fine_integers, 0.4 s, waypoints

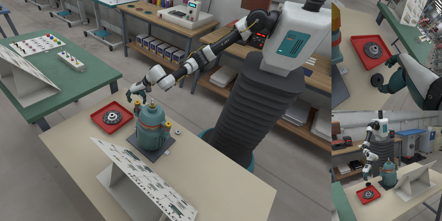R 438 -612 102, 0 0 -100, 33 -94 0, 65, tips 15 7 124, 24 87 125, 6 87 126, -10 40 66, -22 39 59. Base. Camera 1012 -171 770, -64 -28 -71, -48 87 8
43788,-61220,10191,-30944,-5318,-41,6490,1499,688,12438,2355,8674,12549,617,8681,12556,-970,4008,6609,-2155,3885,5920,0,0,0

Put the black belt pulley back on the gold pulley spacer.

42174,-61459,4759,-31143,-4238,82,6467,1511,781,12415,2349,8629,12546,610,8731,12538,-977,4026,6544,-2076,3950,5940,7,4,3
